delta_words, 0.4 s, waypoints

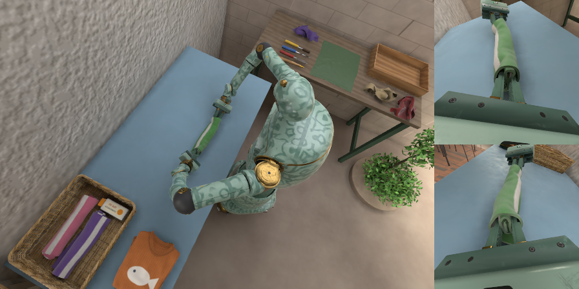R 125 1113 695, -38 45 -80, -88 -44 17, 20. L 17 1111 477, 38 45 81, 68 45 -58, 11. Base. Camera 1148, 11 90 43, 99 -12 0

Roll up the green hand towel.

R right 7 up 9 away 16 tipaway 1 ccw 2 tipleft 3 close 3 L right 0 tipaway 0 close 4 B500500500
